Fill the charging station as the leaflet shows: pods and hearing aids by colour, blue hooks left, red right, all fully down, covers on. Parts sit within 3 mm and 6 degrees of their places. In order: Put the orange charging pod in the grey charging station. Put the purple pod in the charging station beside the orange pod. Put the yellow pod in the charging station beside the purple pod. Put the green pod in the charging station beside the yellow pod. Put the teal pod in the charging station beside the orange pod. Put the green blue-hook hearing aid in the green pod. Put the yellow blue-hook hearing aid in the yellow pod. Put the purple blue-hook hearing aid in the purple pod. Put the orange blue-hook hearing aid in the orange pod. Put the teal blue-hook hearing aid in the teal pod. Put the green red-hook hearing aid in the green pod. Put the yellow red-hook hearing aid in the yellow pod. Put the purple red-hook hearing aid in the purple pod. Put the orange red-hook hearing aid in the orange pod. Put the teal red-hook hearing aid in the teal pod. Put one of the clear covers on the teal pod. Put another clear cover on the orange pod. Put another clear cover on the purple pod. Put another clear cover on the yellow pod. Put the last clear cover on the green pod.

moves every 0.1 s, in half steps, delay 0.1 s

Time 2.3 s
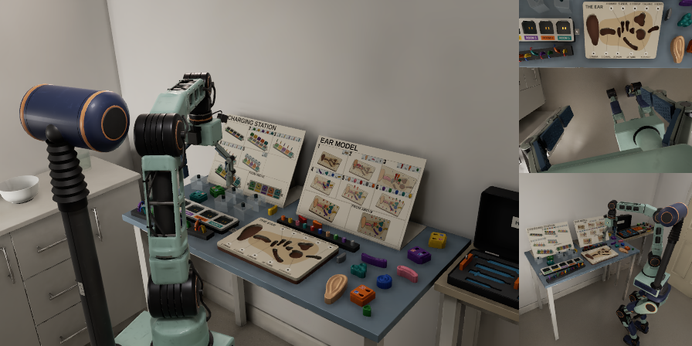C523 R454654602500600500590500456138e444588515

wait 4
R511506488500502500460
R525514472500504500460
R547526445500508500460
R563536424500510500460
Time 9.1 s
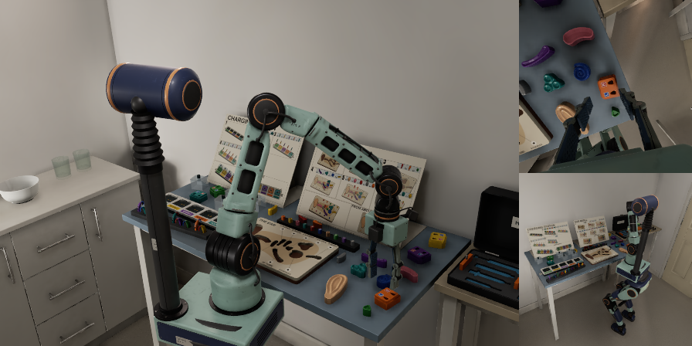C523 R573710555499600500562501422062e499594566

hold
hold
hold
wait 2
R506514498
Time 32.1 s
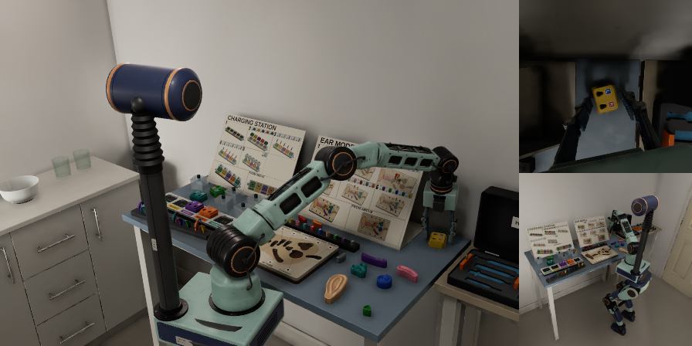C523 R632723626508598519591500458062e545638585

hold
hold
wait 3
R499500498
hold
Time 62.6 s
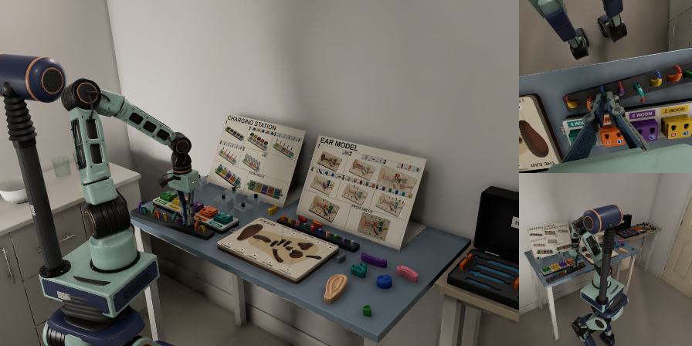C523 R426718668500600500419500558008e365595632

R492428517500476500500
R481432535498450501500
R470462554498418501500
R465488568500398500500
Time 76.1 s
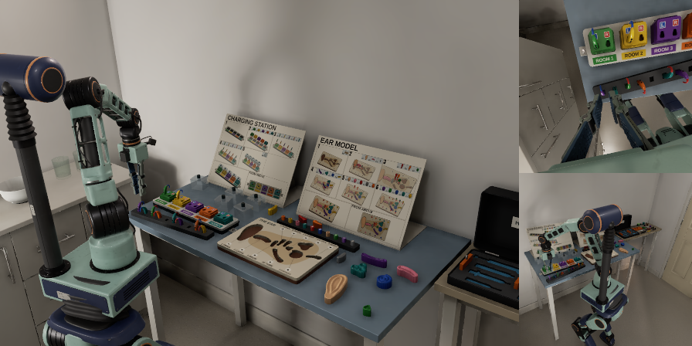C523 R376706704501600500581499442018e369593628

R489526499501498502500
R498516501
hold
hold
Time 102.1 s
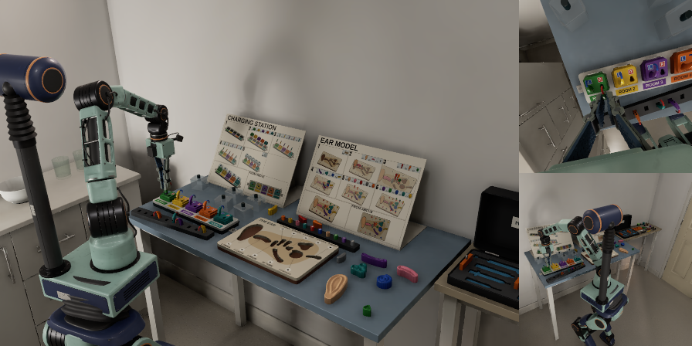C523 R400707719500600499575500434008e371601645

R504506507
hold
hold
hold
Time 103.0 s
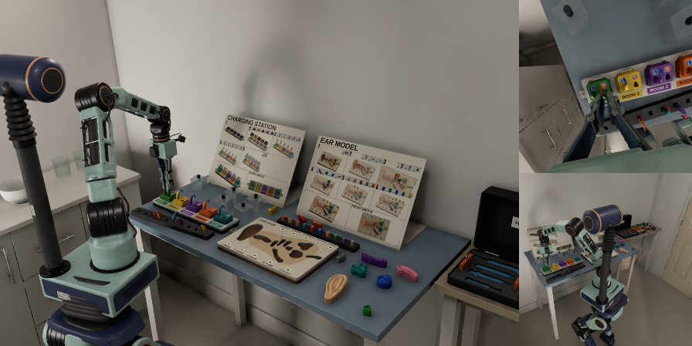C523 R401710721499600501574501433008e371602648

R500520500
R500516500
R500514500
R502508499502500499500
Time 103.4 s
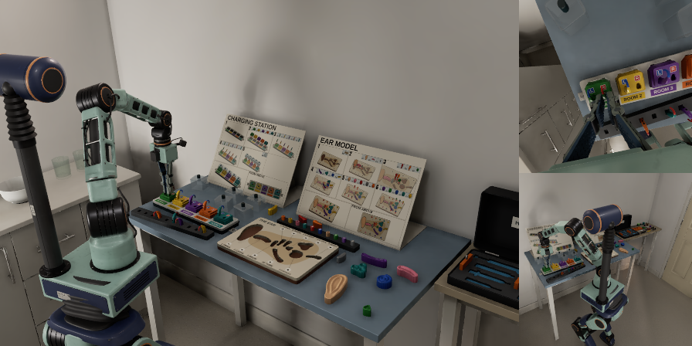C523 R401713721499600501574501433008e371603649

hold
hold
R501506502498500501510
R501506502498500501505
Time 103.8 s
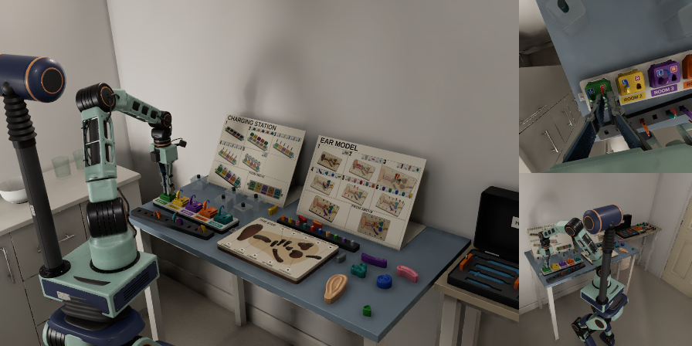C523 R401713721498600501574502433008e371603649

hold
hold
R500496500
R500482500
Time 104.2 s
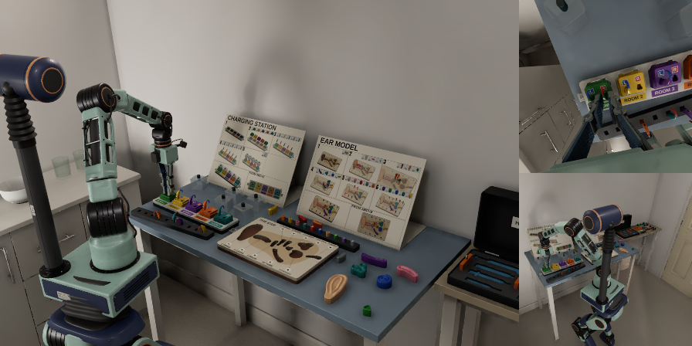C523 R401714722498600501574502433013e371604650

R499462498
R503432495502506499500
R507412488500516500500
R523430462498548501500
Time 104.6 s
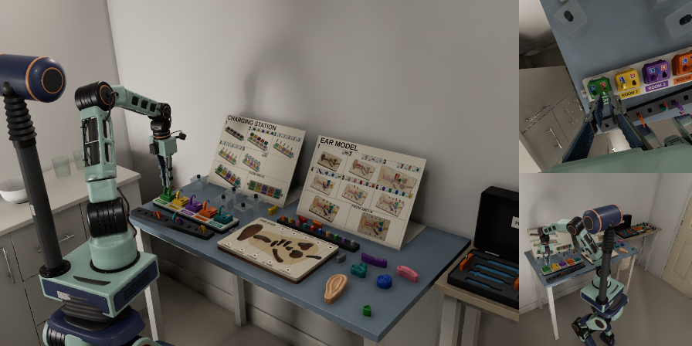C523 R401703721499600502572502430013e372601646

R539462439498584501500
R547488424498602501500
R548496422496604501500e499482459
R547500424496604501500
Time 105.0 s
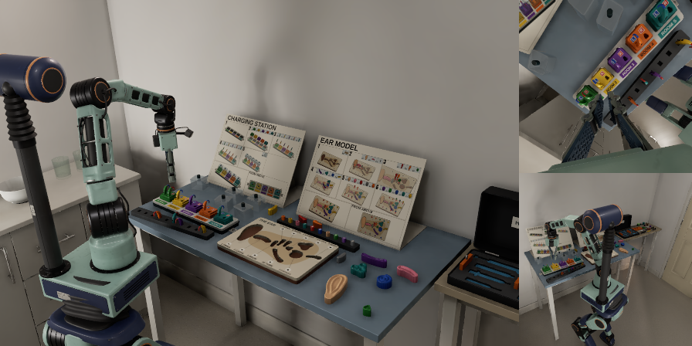C523 R410695707499600502517502402013e373595635

R547500426498604501500
R549500424498604501500
R547500424496604501500
R547500424496604499500e508488462
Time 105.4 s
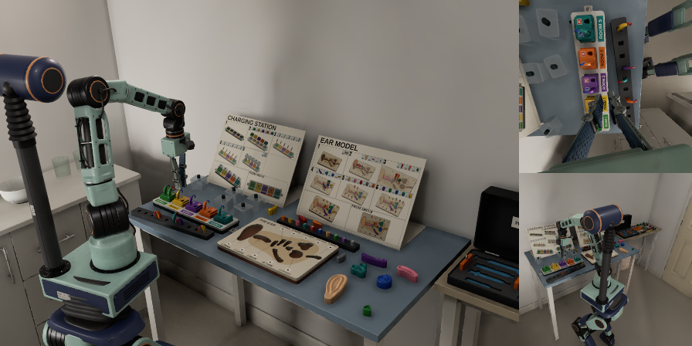C523 R420695691499600501443500418013e374591625

R547500424498604499500e511488459
R547500424498604501500
R547500426498602501500
R544506429498596499500
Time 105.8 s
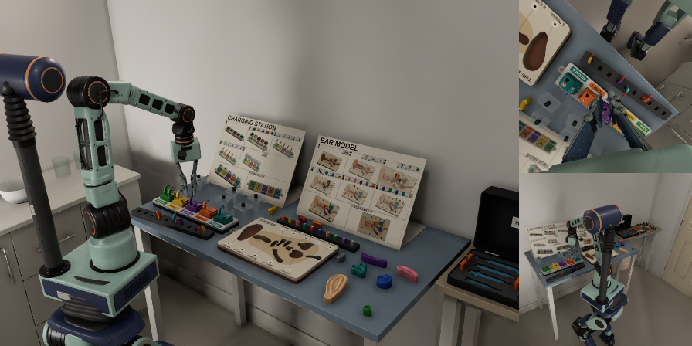C523 R431695674499600501401499483013e378589615

R541512432498590499500e561496429
R534528444498578499500e524500476
R527548457498560499500e456506565
R515560473498542499500
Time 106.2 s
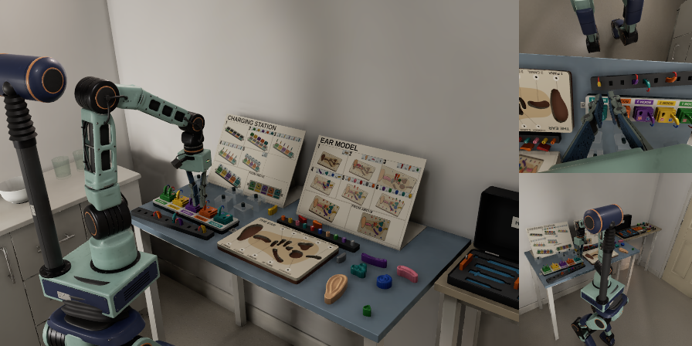C523 R439700661499600501410499544013e386587604

R513556486499522498500
R509540493500508500500
R502522499
R500512500
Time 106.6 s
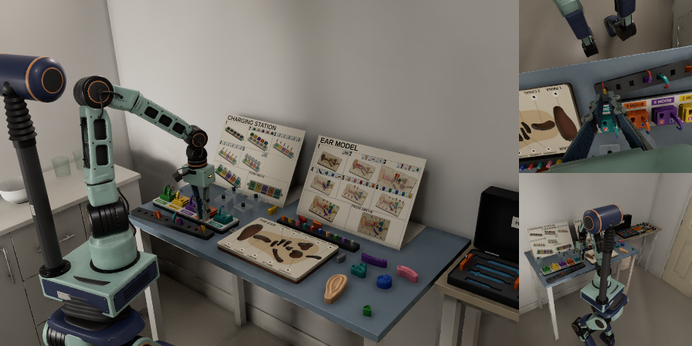C523 R441711658499600500418500558013e379590622

R500504500
hold
hold
hold
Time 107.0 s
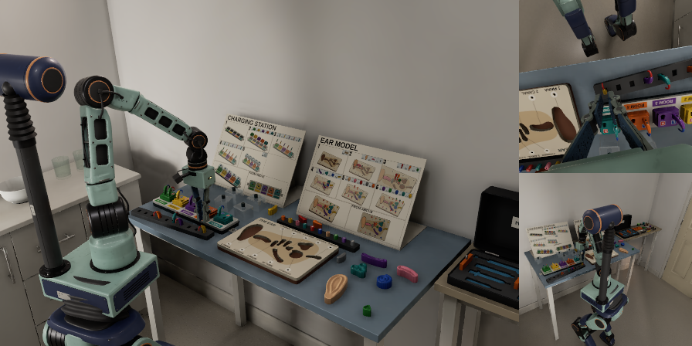C523 R441711658500600500418500557013e379590623

hold
R500508500500500500505
R498520501
R499530502
R501534502
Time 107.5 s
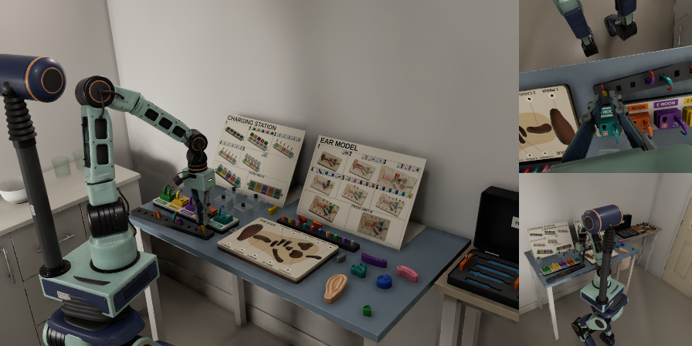C523 R441714658500600500418500557018e379591625

R500526500
R500514500
hold
hold
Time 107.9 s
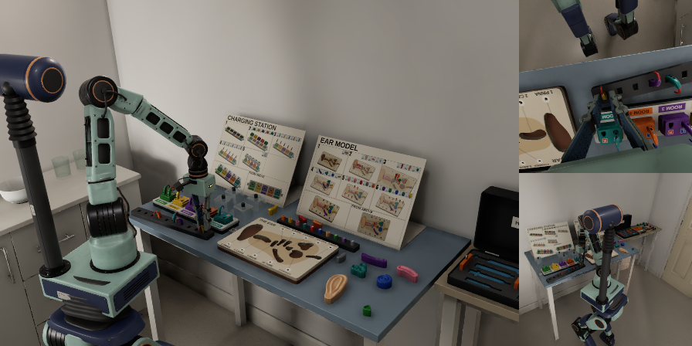C523 R441719658500600500418500557018e379593631

R500500500
hold
R500500500500500500482
hold
hold
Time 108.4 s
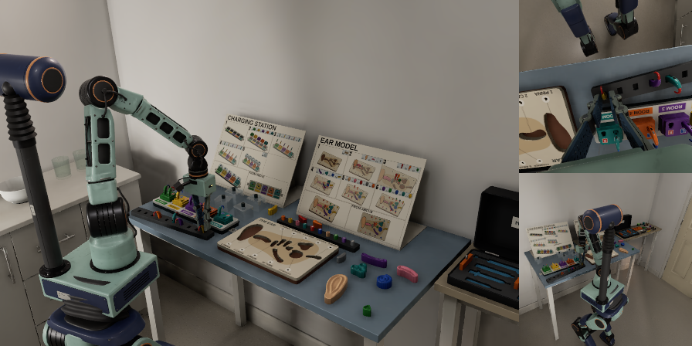C523 R441719658500600500418500557014e379593631

hold
hold
hold
R500498500
R500484500
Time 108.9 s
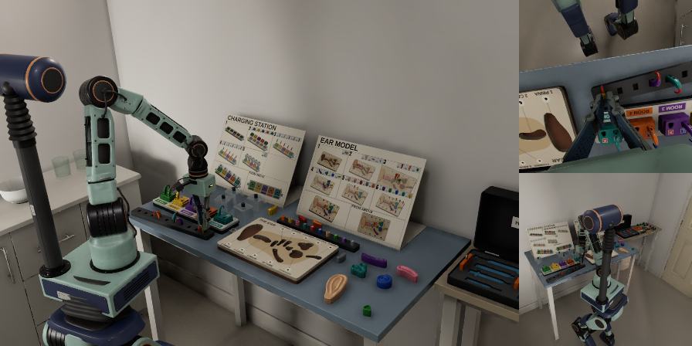C523 R441719658500600500418500557008e379593631

R500466500
R500436500
R499414502500496500500
R490418515500468500500e538480387
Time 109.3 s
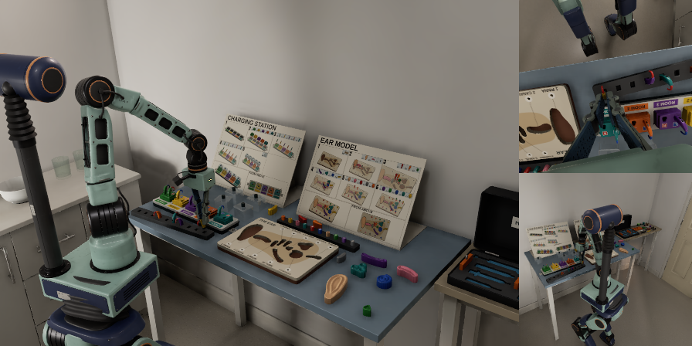C523 R441711658500600500418500557008e379590623

R479436537498434501500
R474460553498410501500
R467484559500398500500
R468496561500394500500
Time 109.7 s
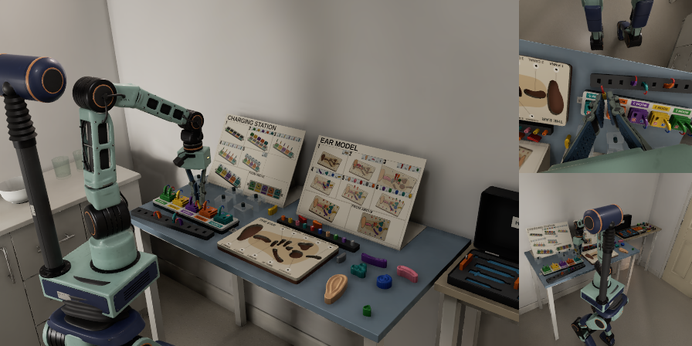C523 R436697667500600500400500508008e382588611

R470500563500394500500
R468502563500394500500
R470500561502396499500
R471498560502396501500
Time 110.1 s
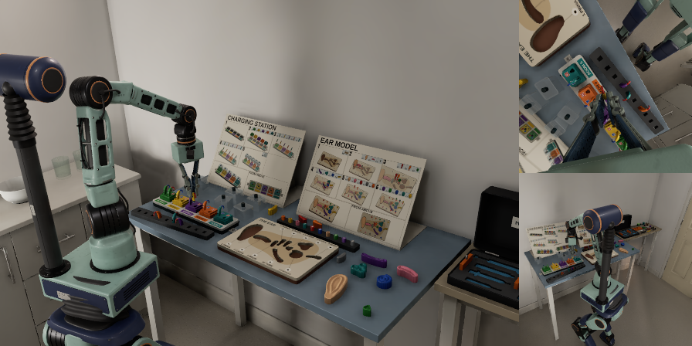C523 R429697681501600499425500434008e378590621

R470500561501394502500
R468502563500394500500
R470500561502396499500
R470502561502396501500e495512535
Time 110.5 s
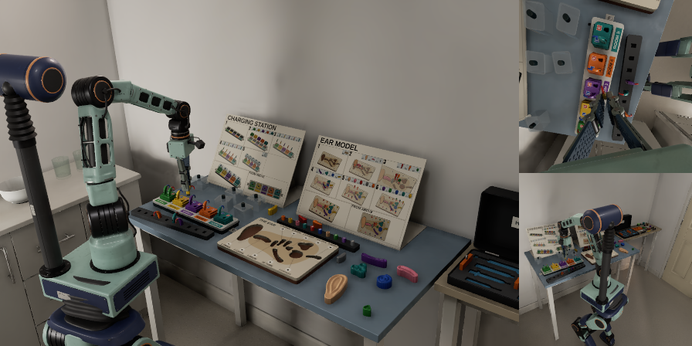C523 R424697692500600499485499401008e377592627

R471506560501396502500e495514539
R474522553500408500500
R479540541502426499500
R487546527502452499500
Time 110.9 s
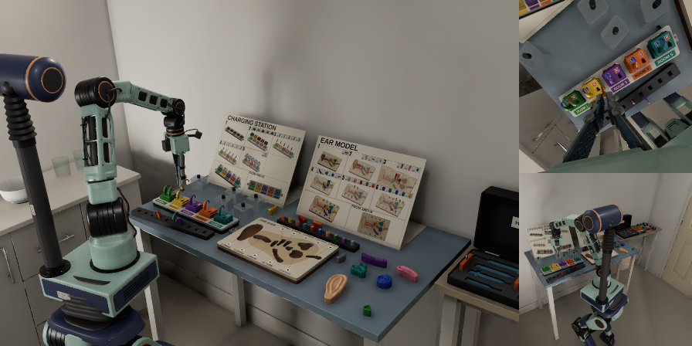C523 R417699705500600499557499418008e376595636

R493542512502476499500
R499528504
R500514500
R500504500500500500500
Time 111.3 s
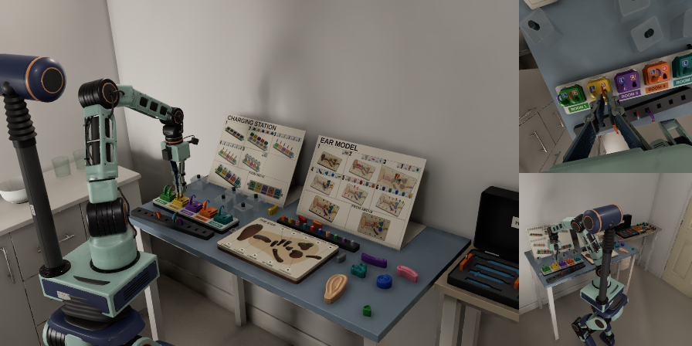C523 R415708709500600500574500433008e377598641

hold
R500500500
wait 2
R500510500498498499500
R498518499
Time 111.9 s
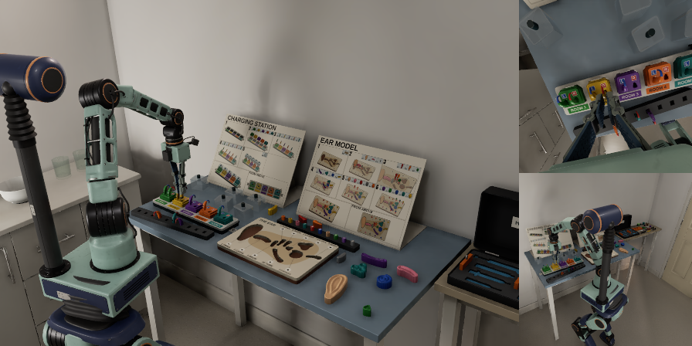C523 R415708709501600500575500433008e376598642

R498520501
R500518500
R500518500
R500514500
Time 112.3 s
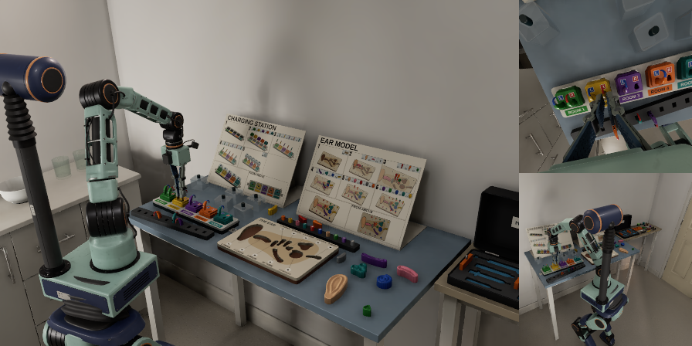C523 R415712709501600499575499434008e376599643

R500506500
hold
hold
R500504500499500498510
R500504500499500498505
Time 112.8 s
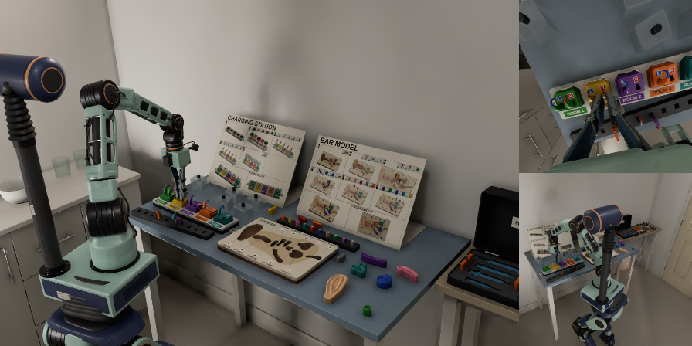C523 R415713709501600499575499434008e376599644

hold
hold
R500490500
R500474500
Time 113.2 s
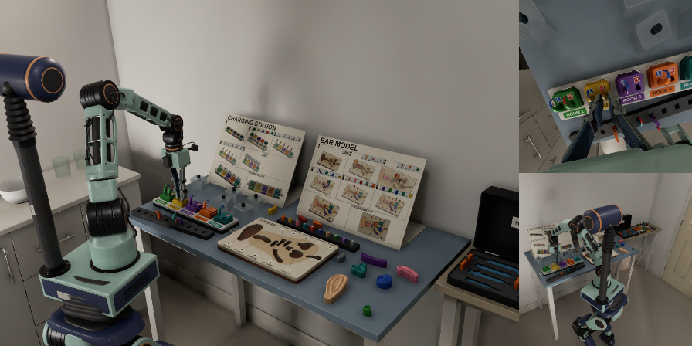C523 R415714709502600499575498434013e376599644

R501452496500484500500
R501434483499456502500
R504442472499428502500
R504470463498402501500
